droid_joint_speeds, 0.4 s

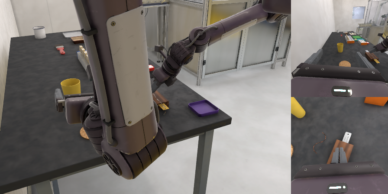R joints 42 12 -84 70 -16 -48 -89, 538 63 899, 55 17 -82, 20 -98 -8, 2. L joints -51 85 -34 100 75 16 -113, 355 428 1076, 96 -26 -11, -27 -96 -12, 110. Torso joints 930. Camera -158 645 1344, 70 -54 -47, -62 -78 -2

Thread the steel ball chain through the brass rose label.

[0.05, -0.11, -0.18, -0.16, 0.18, -0.06, -0.07, 0.95, 0.00, 0.00, 0.00, 0.00, 0.00, 0.00, 0.00, 0.00, 0.000]
